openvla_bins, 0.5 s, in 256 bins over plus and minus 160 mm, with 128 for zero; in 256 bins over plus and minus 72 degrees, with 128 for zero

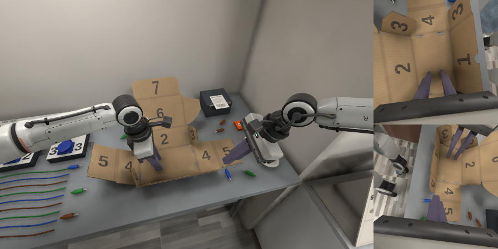R 133 115 551, -44 57 70, -19 -82 55, 0. L -102 135 606, 17 66 73, 22 70 -68, 30. Base. Camera 546, 0 -70 -72

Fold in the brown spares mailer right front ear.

103 164 118 128 128 128 0 128 128 128 128 128 128 60 128 128 128
